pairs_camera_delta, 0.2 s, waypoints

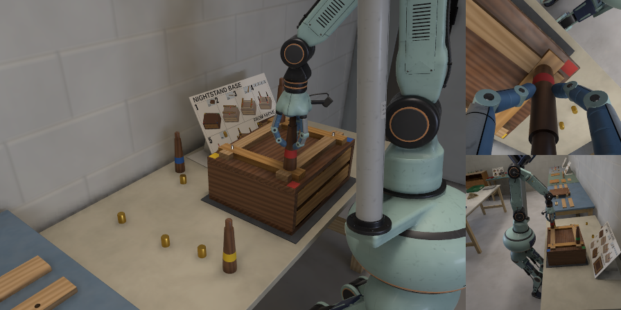R 162 -37 1106, 0 88 47, -46 42 -78, 23, tips 0 -19 146, 16 11 146, -17 10 145. Base. Camera 752, -1 -88 -47

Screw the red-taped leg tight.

position x=+0 y=+0 z=-1 rotation rx=+0.5 ry=+26.3 rz=+13.8 grip=+6 thumb thumb_x=+0 thumb_y=+34 thumb_z=-23 index index_x=-41 index_y=-24 index_z=-38 middle middle_x=+38 middle_y=-23 middle_z=-35 | base forward=+0 left=+0 turn_left=+0.0
